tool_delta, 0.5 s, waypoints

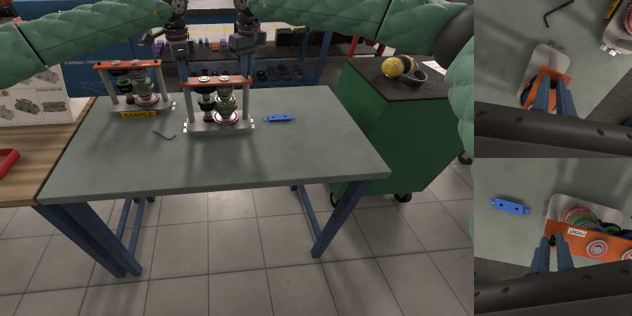R 34 355 745, 0 100 0, -84 0 -55, 12. L -177 362 725, 1 100 0, -31 1 95, 12. Base. Head -6 45. Camera 576, 0 72 69, 100 0 0

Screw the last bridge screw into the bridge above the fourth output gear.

R500500508500500500489 L501501500500500500488 B500500500
